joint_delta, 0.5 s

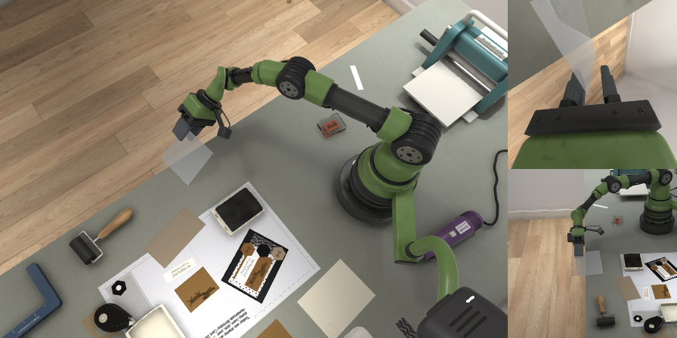R joints 23 82 49 51 59 -40, 491 -69 61, 54 54 -65, 46 46 76, 28. Camera 283 366 870, 2 -41 -91, -99 -12 3

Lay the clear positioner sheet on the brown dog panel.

R500496503499501501472
